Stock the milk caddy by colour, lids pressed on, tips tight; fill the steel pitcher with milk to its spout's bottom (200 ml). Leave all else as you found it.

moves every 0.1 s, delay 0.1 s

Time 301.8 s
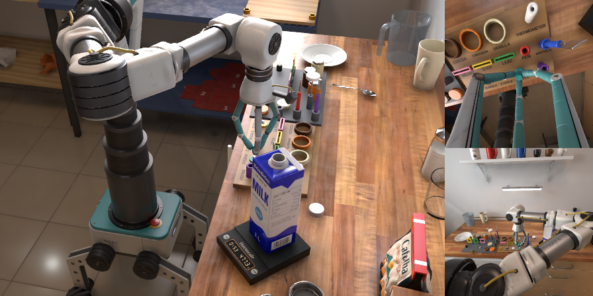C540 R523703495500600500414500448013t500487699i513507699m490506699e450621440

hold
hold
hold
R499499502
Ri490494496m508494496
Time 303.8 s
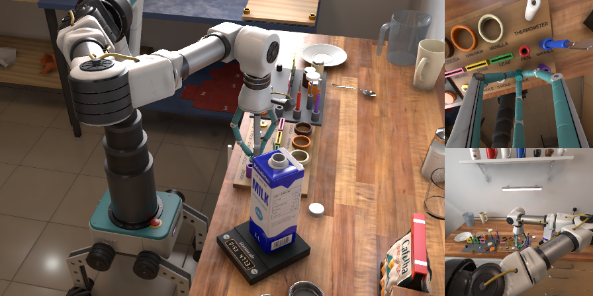C540 R522707495501600499415500448013t500487698i512507698m490506698e450623440

hold
hold
hold
hold
R500499502500524500500
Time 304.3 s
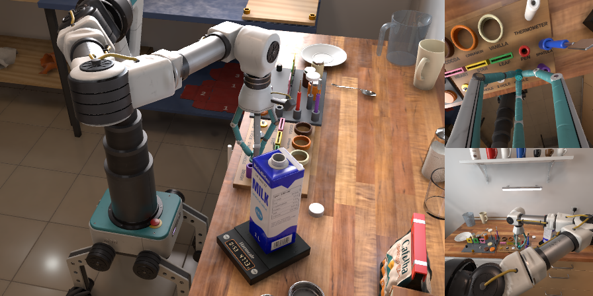C540 R522706495500600500415500448013t500486699i512507698m490506699e450623440

R500499502500548500500e500497501
R501499502500568500500
R501499502500575500500t501509497i487493495
R501499502500577500500t501510497i486492495m511492496e499498500
R500499502500578500500t501510497i485492495m512491496
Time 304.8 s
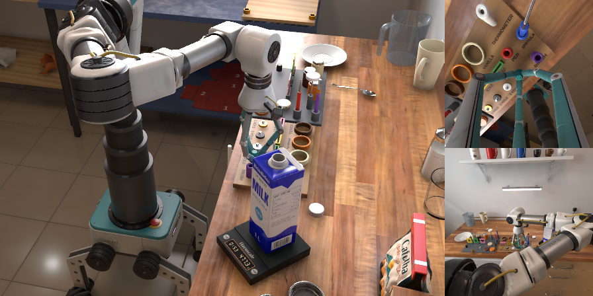C540 R522706495500600500403500526013t500487699i513506698m491506699e451622440

R500499501500578500500t501510497
R500499501500579500500t501510497i485492494m511491495e498498500
R500499501500579500500t501511497
R500499501500579500500e498497500
R500499500500579500500
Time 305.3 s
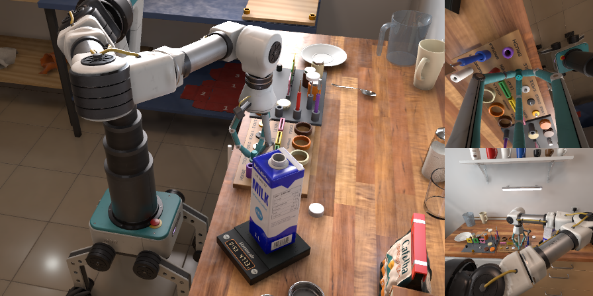C540 R523706495500600500477500597013t500486699i513505698m491506699e451621441

R500499500500578500500t501511496i485494494e497495500
R499499500500578500500
R499499500500578500500
R499499500500579500500e497498500
R499499501500579500500
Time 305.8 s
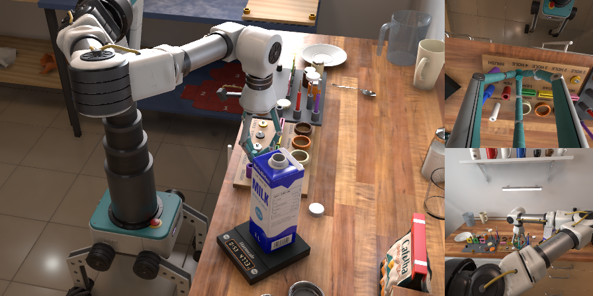C540 R523706495500600500574500567013t500487699i512506698m490506699e450619441

R499498501500579500500
R499498501500579500500e497497500
R498499501500579500500
R498499501500578500500
R498499502500578500500e497497500
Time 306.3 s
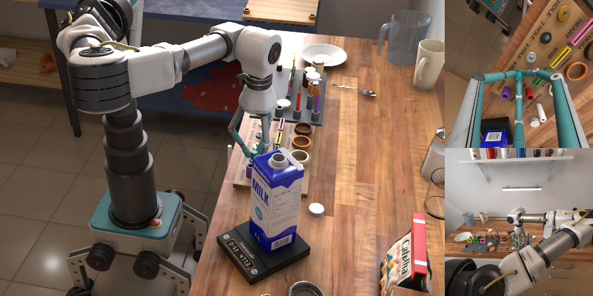C540 R523706494500600500594500466013t500487699i512506698m490506699e450618441

R498498502500578500500
R498498502500579500500e498495501
R498498502500579500500
R499498502500579500500t501510497m512490495e498495501
R499499503500575500500
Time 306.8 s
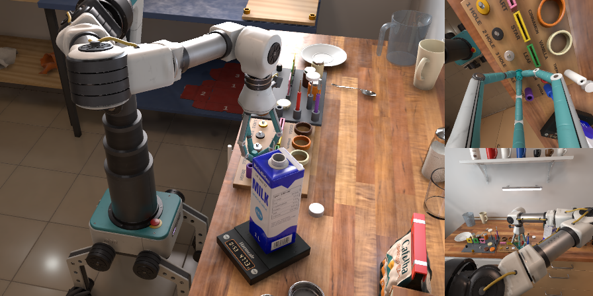C540 R522706495500600500515500401013t500487699i512507698m490506699e450616442

R499498502500555500500
R499498502
hold
hold
hold
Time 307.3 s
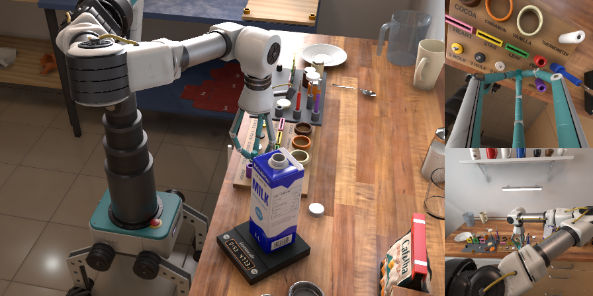C540 R522706495500600501468500405013t500487699i512507698m490506699e450615442

hold
R499498502499499500500t500505499i493496498m506495498
R499498502499497500500t500501500i500500501m500500501
R499498502499494500500t500499500i501501500m499500500
R499498501500490500500t500498499i501501499m499501499
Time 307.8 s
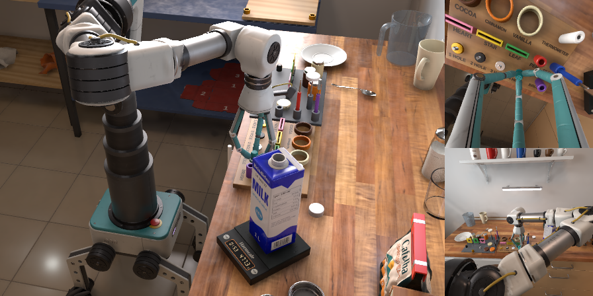C540 R522706495500600500470500405016t500486699i513508699m489507700e450615442

R499499501500476500500t500498499i501501499m498501499
R500499501500459500500t500498500i502501500e498504498
R500499501500443500500m498501500
R501499501500432500500m497502500e499506498
R500499501500427500500t500499500
